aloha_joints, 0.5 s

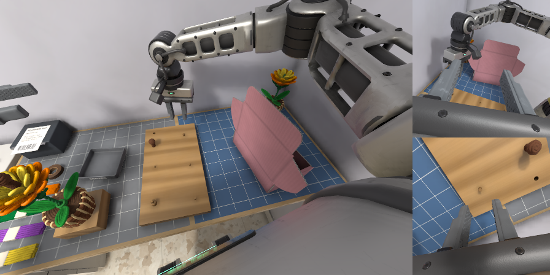R joints 96 22 -107 81 -82 77 -96, 497 -88 936, 0 0 -100, 44 90 0, 31. L joints 34 57 -24 97 -32 71 -72, 429 183 1130, 1 -100 -2, -100 -1 0, 56. Torso joints 432. Base. Head -22 52. Camera 110 -29 1299, 57 -24 -78, -38 -92 0
[0.602, 1.004, -0.420, 1.700, -0.566, 1.235, -1.255, 0.51, 1.675, 0.379, -1.867, 1.421, -1.431, 1.338, -1.676, 0.28, 0.432, 0.000, 0.000, 0.000, -0.392, 0.902]

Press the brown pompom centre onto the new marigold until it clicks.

[0.599, 1.003, -0.420, 1.701, -0.567, 1.234, -1.258, 0.51, 1.586, 0.067, -1.883, 1.177, -1.429, 1.290, -1.615, 0.28, 0.434, 0.000, 0.000, 0.000, -0.390, 0.901]
